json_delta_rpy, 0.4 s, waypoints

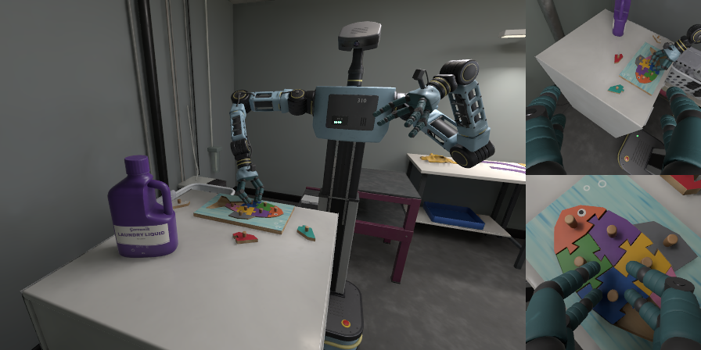R 401 -337 46, 35 38 -85, 71 -70 -2, 27, tips 19 -22 131, 19 21 131, -19 21 131, -19 -21 131. L 443 113 382, 34 -69 -64, -85 -52 10, 112, tips 19 66 131, 19 -66 131, -19 -66 131, -19 66 131. Base. Camera 1255 -29 464, -90 -28 -33, -31 95 2

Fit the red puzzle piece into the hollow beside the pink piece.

{"right": {"position": {"x": 14.7, "y": 3.1, "z": 27.7}, "rotation": {"roll": 0.4, "pitch": -0.6, "yaw": 0.0}, "grip": 0.23, "thumb": {"thumb_x": 0.0, "thumb_y": 1.0, "thumb_z": 0.0}, "index": {"index_x": 0.0, "index_y": 0.4, "index_z": -0.1}, "middle": {"middle_x": 0.0, "middle_y": 0.0, "middle_z": -0.1}, "ring": {"ring_x": 0.0, "ring_y": 0.3, "ring_z": -0.1}}, "left": {"position": {"x": 0.1, "y": 0.0, "z": 0.0}, "rotation": {"roll": -0.1, "pitch": 0.0, "yaw": 0.0}}, "base": {"forward": 0.0, "left": 0.1, "turn_left": 0.0}}
